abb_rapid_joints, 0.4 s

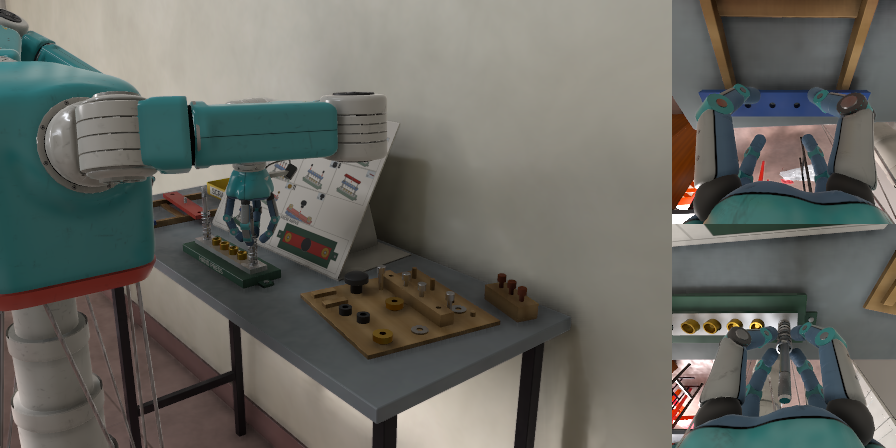R joints 84 39 -77 117 -94 84 51, 352 -80 83, 0 1 -100, -72 -69 0, 25, tips 0 -19 123, 19 0 123, 0 19 123, -19 0 123. L joints 95 97 -114 133 -93 61 3, 312 389 61, 0 0 -100, 66 -75 0, 70, tips 0 42 123, 42 0 123, 0 -42 123, -41 0 123. Torso joints 400. Base. Camera -266 -1102 506, 59 74 -32, 78 -62 -1
T_ROB_R: MoveAbsJ [84.2,38.9,-77.4,117.4,-93.9,84.5,51.3], vmax, fine, tool0;
T_ROB_R: g_MoveTo 24.6;
T_ROB_R: Set_thumb [0.0,-18.8,123.3];
T_ROB_R: Set_index [19.0,0.0,123.5];
T_ROB_R: Set_middle [0.0,19.1,123.2];
T_ROB_R: Set_ring [-18.8,0.0,123.1];
T_ROB_L: MoveAbsJ [94.6,97.1,-113.6,133.2,-93.3,60.6,3.0], vmax, fine, tool0;
T_ROB_L: g_MoveTo 70.1;
T_ROB_L: Set_thumb [0.0,41.9,123.1];
T_ROB_L: Set_index [41.6,0.0,122.9];
T_ROB_L: Set_middle [0.0,-41.6,122.8];
T_ROB_L: Set_ring [-41.5,0.0,123.2];
Set_torso [399.9];
Set_base [0.0,0.0,0.0];

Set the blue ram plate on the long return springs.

T_ROB_R: g_MoveTo 24.4;
T_ROB_R: Set_thumb [0.0,-18.2,123.3];
T_ROB_R: Set_index [18.5,0.0,123.6];
T_ROB_R: Set_middle [0.0,19.7,123.3];
T_ROB_R: Set_ring [-19.3,0.0,123.2];
T_ROB_L: MoveAbsJ [90.4,94.0,-114.7,131.7,-97.8,56.6,5.4], vmax, fine, tool0;
T_ROB_L: g_MoveTo 70.7;
T_ROB_L: Set_thumb [0.0,42.5,123.1];
T_ROB_L: Set_middle [0.0,-41.0,122.7];
T_ROB_L: Set_ring [-41.8,0.0,123.2];
